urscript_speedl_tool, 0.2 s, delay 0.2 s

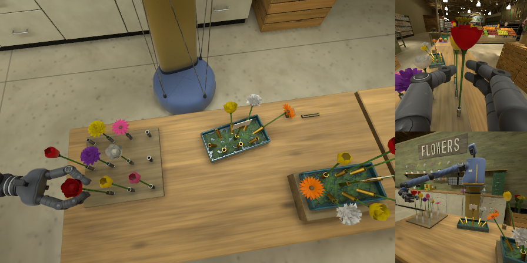R -370 687 64, 99 15 -3, -3 2 -100, 17, tips 0 -21 177, 15 19 178, -15 19 178. Base. Camera 1711, -1 94 35, 100 1 0

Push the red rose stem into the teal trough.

speedl(in_tool([0.000, 0.000, 0.003, 0.00, 0.01, -0.04]), a=5)
rq_move(244)
set_thumb([0.000, 0.034, 0.000])
set_index([0.000, -0.025, 0.000])
set_middle([0.000, -0.030, 0.000])
set_base([0.000, 0.000, 0.00])
